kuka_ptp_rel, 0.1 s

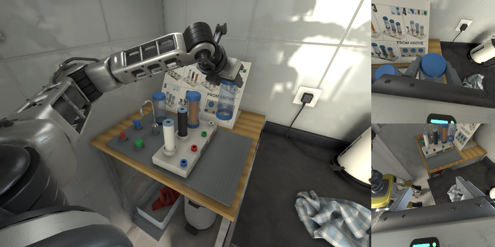R joints 61 60 -25 108 -56 90 -40, 387 -192 1177, 5 80 -59, 100 0 7, 110. L joints 86 60 -70 109 -124 69 47, 575 269 1125, 79 -4 -61, -5 -100 0, 56. Torso joints 418. Base. Head 41 35. Camera 107 57 1308, 62 53 -58, 65 -76 0

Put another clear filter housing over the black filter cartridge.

L: PTP_REL {A1 0.58, A2 3.64, A3 1.43, A4 1.66, A5 2.97, A6 0.28, A7 -2.10}
L: GRIP(45.9)
